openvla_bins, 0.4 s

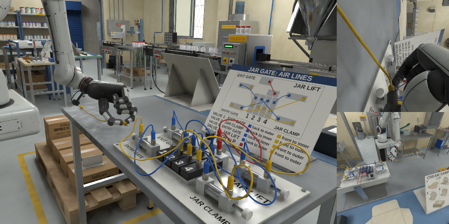R -157 43 964, 44 79 -43, 86 -22 47, 0, tips 24 53 154, 26 80 157, 9 62 93, -14 58 83, -30 58 75. Base. Camera 390, 2 -96 -29

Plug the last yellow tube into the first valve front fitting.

144 90 115 164 173 120 0 129 135 124 129 122 124 128 129 126 128 129 126 128 129 126 128 128 128
